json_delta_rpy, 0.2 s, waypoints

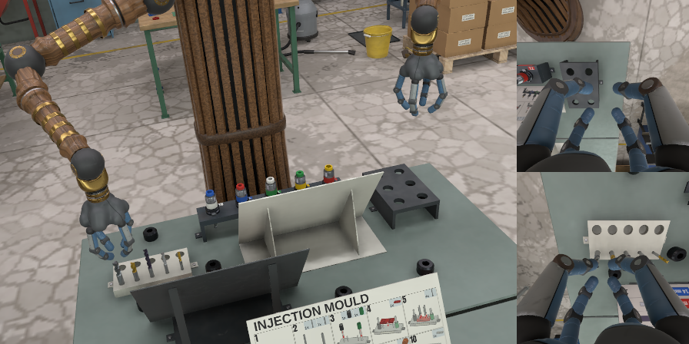R 590 -495 974, 0 2 -100, 70 71 1, 34, tips 0 -26 179, 27 0 179, 0 27 179, -26 0 178. L 397 519 1129, 1 0 -100, -71 71 0, 58, tips 0 39 179, 39 0 179, 0 -38 179, -39 0 178. Base. Camera 1788 -272 1884, -84 14 -53, 23 97 -10

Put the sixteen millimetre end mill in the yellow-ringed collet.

{"right": {"position": {"x": 3.0, "y": -12.4, "z": -8.9}, "rotation": {"roll": -0.3, "pitch": -0.2, "yaw": 0.0}, "thumb": {"thumb_x": 0.0, "thumb_y": -0.4, "thumb_z": -0.4}, "index": {"index_x": -0.6, "index_y": 0.2, "index_z": -0.8}, "middle": {"middle_x": 0.0, "middle_y": 0.1, "middle_z": 0.0}, "ring": {"ring_x": -0.3, "ring_y": 0.0, "ring_z": 0.2}}, "left": {"position": {"x": 0.0, "y": 0.1, "z": 0.0}, "thumb": {"thumb_x": 0.0, "thumb_y": -0.2, "thumb_z": -0.7}, "index": {"index_x": -0.2, "index_y": 0.0, "index_z": -0.3}, "middle": {"middle_x": 0.0, "middle_y": 0.2, "middle_z": -0.3}, "ring": {"ring_x": 0.6, "ring_y": 0.0, "ring_z": -0.4}}}
